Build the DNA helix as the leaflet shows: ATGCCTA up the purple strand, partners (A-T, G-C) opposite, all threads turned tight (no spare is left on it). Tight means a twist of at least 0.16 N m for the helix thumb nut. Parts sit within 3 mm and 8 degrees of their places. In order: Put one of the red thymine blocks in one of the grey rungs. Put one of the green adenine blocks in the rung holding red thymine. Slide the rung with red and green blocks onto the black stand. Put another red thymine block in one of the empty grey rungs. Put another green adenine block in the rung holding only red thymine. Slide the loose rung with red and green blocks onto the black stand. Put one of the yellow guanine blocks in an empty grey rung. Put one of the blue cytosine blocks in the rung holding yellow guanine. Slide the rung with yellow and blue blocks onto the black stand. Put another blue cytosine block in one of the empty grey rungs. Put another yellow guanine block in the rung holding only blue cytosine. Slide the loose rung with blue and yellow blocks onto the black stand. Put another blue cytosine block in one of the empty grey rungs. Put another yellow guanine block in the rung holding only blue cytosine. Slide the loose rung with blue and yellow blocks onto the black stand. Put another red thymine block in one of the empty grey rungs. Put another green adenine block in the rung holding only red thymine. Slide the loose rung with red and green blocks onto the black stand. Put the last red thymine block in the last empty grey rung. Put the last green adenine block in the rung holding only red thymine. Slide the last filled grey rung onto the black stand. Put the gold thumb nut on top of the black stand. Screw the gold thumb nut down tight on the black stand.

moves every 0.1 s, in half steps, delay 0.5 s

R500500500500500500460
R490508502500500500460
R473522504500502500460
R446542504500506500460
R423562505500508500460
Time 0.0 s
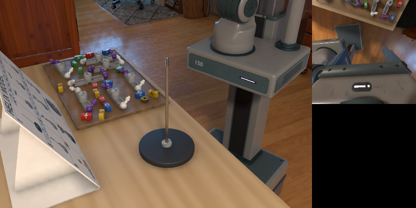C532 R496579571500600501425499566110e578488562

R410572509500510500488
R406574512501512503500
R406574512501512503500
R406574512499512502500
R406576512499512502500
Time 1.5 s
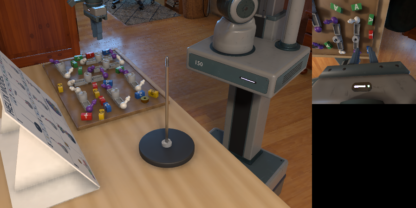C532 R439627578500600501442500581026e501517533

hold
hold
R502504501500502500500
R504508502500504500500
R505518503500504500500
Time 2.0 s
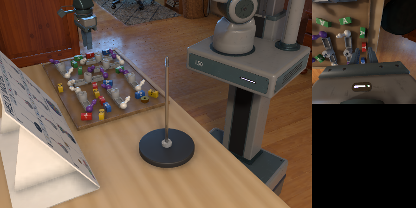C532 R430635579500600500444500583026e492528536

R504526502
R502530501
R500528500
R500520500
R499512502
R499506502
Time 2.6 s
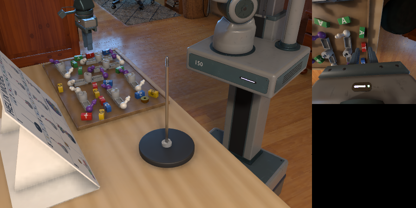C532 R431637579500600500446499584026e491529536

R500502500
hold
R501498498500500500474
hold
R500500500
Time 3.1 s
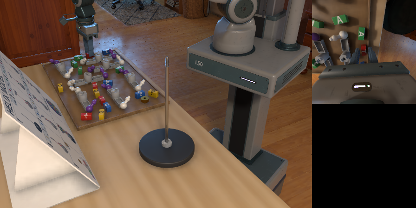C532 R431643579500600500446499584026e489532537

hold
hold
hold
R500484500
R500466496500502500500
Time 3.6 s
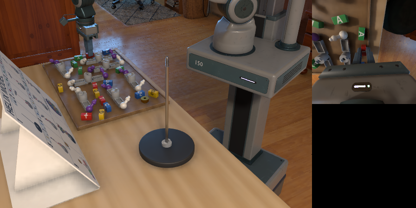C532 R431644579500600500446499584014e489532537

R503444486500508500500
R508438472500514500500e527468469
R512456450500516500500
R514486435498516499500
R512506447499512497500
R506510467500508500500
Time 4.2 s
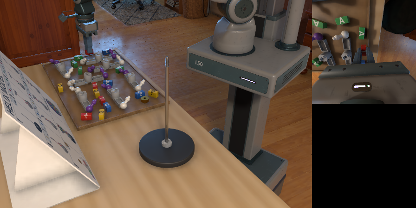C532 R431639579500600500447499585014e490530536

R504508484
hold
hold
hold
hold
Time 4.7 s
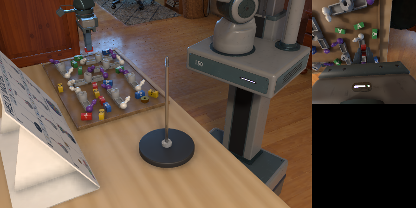C532 R433632566500600500458500591014e496525527

R500520500
R500540500501500498500
R500542500
R500530500
R500518500
R500514500
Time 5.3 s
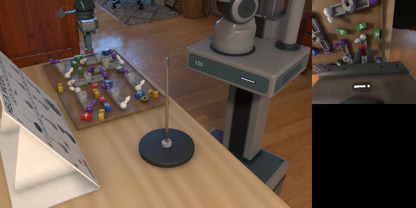C532 R434633565499600500459499591014e497524526

hold
hold
hold
R500502500498498499512
hold
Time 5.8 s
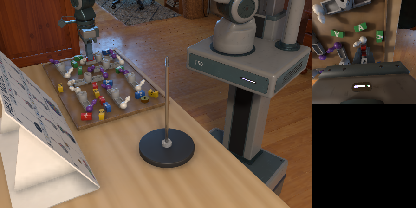C532 R434642565500600501459499591014e493529526

R500502500500500500500
hold
R500498500
hold
hold
hold
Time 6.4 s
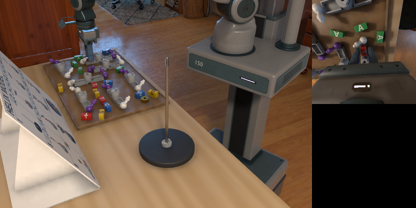C532 R434642565500600500458500591026e493529527

R499478502
R491458504
R463460519500504500500e492510507
R437476535501508498500e470538518
R439492536501508498500e466542525
R458498525e476530521
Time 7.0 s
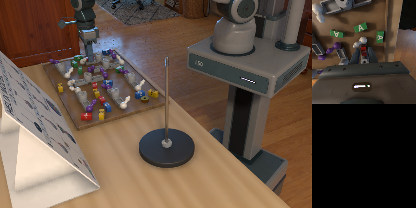C532 R434642565500600500459500591026e493529527

R480500512
hold
hold
hold
R498500499
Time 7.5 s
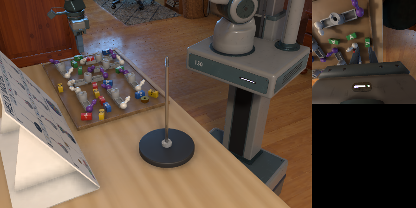C532 R423635571501600501463500593026e490533530

hold
hold
hold
R501518498
R501534498499500502500
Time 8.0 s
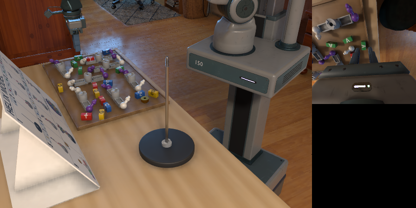C532 R421635573501600501463500593026e488535532

R500538500
R500530500
R500522500
R501514498
R500506500
hold
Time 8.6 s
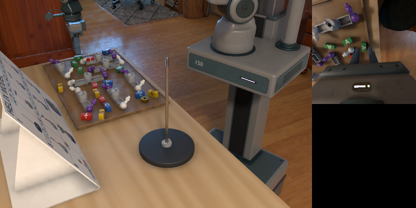C532 R420639572500600500463500593026e487537532

R500500500500500500474
hold
hold
hold
hold
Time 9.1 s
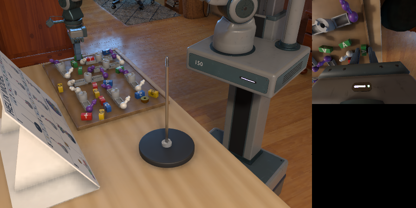C532 R421644572500600500463500593026e486539532

hold
R504478500
R513454500
R547438500
R583440500500496500500e555422481
R607464502
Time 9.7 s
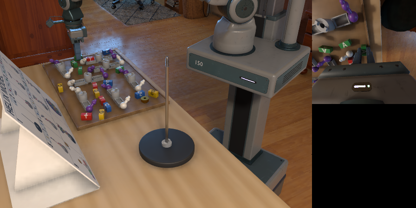C532 R421644572500600500463500593014e486539532

R611494499501496498500
R586510500
R556512500
R528508499
hold
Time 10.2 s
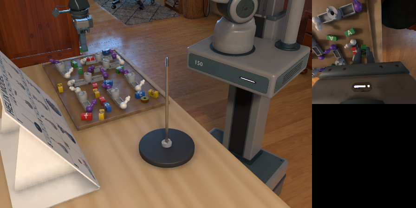C532 R430633572499600500462499592014e493527530

hold
hold
hold
R499520502499498502500
R499540502
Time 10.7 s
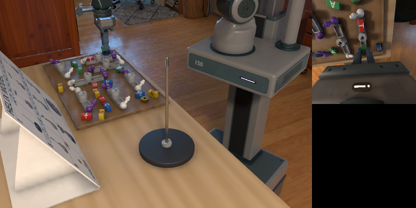C532 R449633572500600501460499592014e503517529

R499542502498498499500
R500530500
R501520498
R500512500
hold
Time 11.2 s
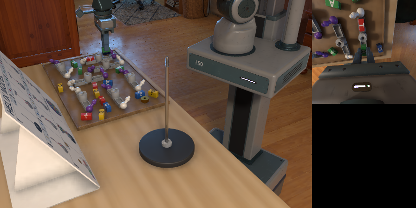C532 R450636572500600500459500591014e502517530

hold
R500502500500500500512
hold
hold
hold
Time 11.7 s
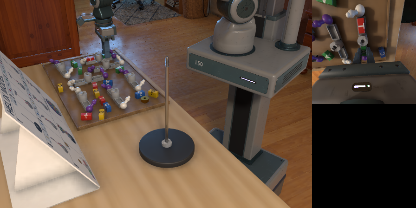C532 R449642572500600500459500591014e498521531

R502486501499500502500
R504472502497500505500
R500468500488500523500e535454536
R495474497481500540507
R496478500484502539500
R498482499491502527500
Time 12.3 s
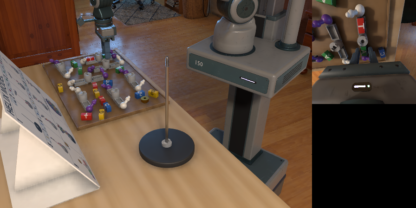C532 R449643572500600500459500591026e498521531

R497490496495500513500
hold
hold
hold
hold
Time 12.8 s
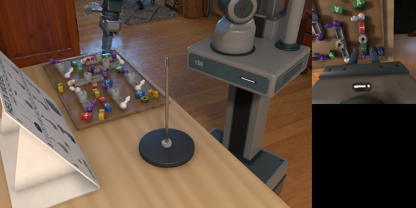C532 R449636572477597490459500591033e507510543

R500520500
R500540500
R500546500
R500536500
R502524501
R500514500
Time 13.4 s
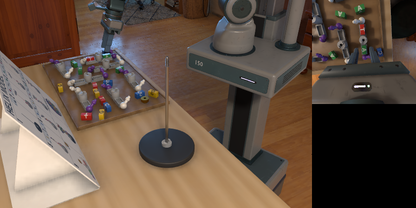C532 R449635572472595488459500591033e509508547

R501508498
hold
hold
R499500502500500500467
hold
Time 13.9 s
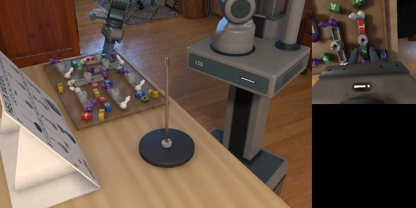C532 R449644572472595488459500591033e504513551

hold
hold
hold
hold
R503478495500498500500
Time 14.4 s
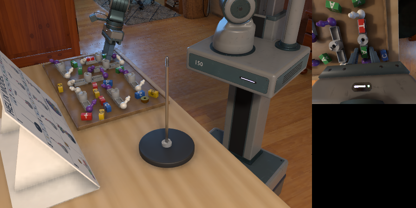C532 R449645571472595488459500591022e503514551

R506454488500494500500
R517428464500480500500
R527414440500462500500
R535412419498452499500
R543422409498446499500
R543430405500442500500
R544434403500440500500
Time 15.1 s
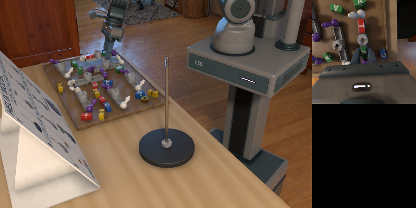C532 R449640570472595487457500590022e506511549

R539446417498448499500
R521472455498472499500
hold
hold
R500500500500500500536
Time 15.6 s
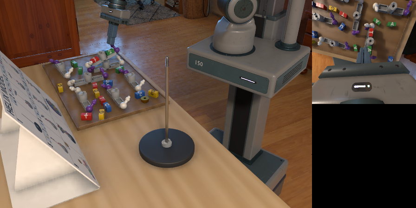C532 R458619550480595476423500564000e526498542

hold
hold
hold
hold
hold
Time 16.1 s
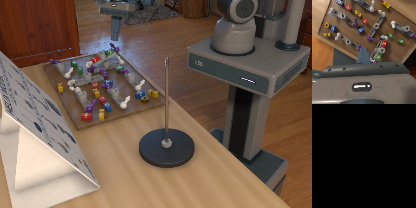C532 R463612539486595472410500544000e533494541

R493512519507512499500
R483526541516528495500
R474542563524548488500
R469550576528562485500
R472542567524552488500
R480524546515532492500
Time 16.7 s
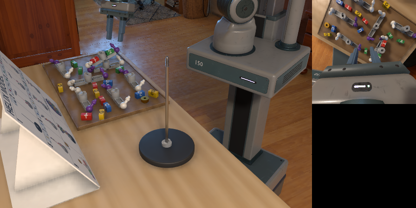C532 R463612539486595473411500545036e533494541

R492510525
hold
hold
hold
hold
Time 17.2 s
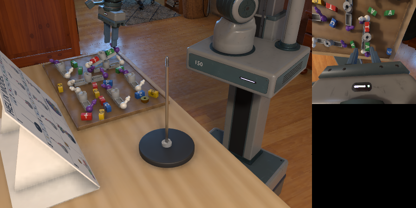C532 R456623555490599498437495577036e522501533

hold
R498516499
R496534498500502500500
R496540500
R498536499
R498528499
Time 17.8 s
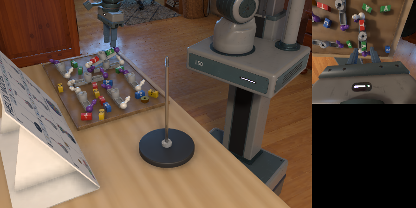C532 R456623557490600500439494579036e519502532

R498522499
R498514499
R500508500
hold
hold
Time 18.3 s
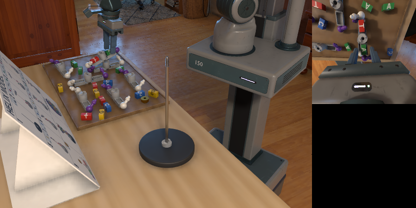C532 R455631557490600500440494580036e514506532

R500500500502500501464
hold
hold
hold
hold
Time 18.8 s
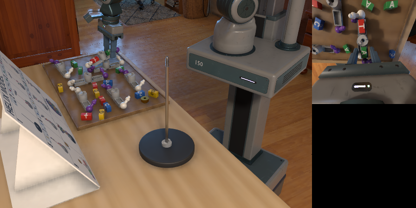C532 R455634557490600500440494580036e512508532

hold
R502478496e514492489
R505456487500496500500e532478485
R516432461499478502500e557462489
R527420440497462501500e578452498
R535420424496452500500
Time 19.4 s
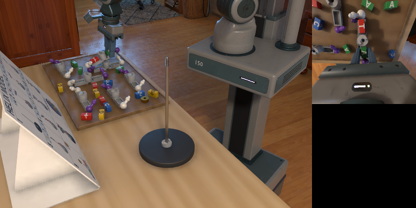C532 R455634557490599500440493580022e512508532

R538428414496446500500
R539436408496442500500
R542440407494440499500
R543444405492438498500
R543446405492436498500
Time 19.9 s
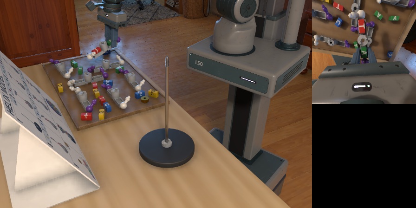C532 R459619547489599497426494567022e524500530

R544448403493434496500
R545450401493434496500
R545454400491434495500
R547454401491436495500
R547456401492436494500
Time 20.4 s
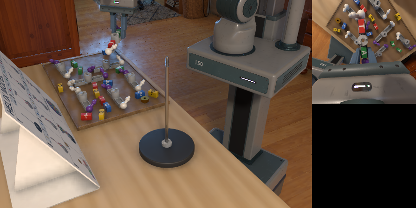C532 R469602522494599487402496517022e543492534

R547458401492436494500
R547462401493438492500
R549464401493440492500
R550466400495442493500
R550470400495446493500
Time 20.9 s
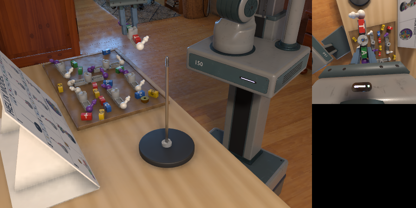C532 R482589496508598481410499457022e550490535

R548476399495452493500
R545484404497460494500
R535492428497474496500
R524498454
R511498479498498499500
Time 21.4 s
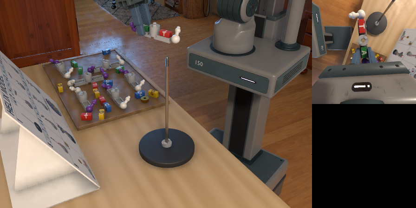C532 R494579468524596486447501415022e547491527

hold
hold
hold
hold
hold
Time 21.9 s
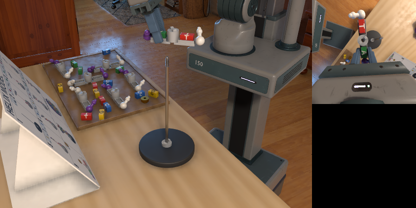C532 R504577449531595490470500405022e543495517

R491500477500504500500
R484500453500506500500e487518464
R483502442500508500500
R486504445500508500500
R488504462
R492508480
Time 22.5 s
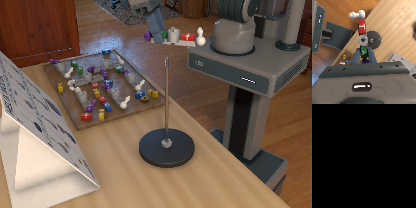C532 R504577449531595490470500405022e543496517

R497508492500502500500
R501508498
R500510500
R499510502
R499506502
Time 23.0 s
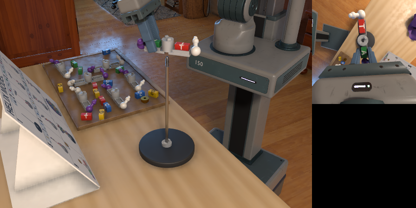C532 R500577436530595489465500406022e539501507

hold
hold
R500504500
R500508500
R497508501
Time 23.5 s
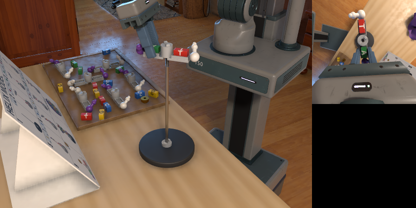C532 R499580435530595488464500407022e538502506

hold
R495502502
hold
hold
hold
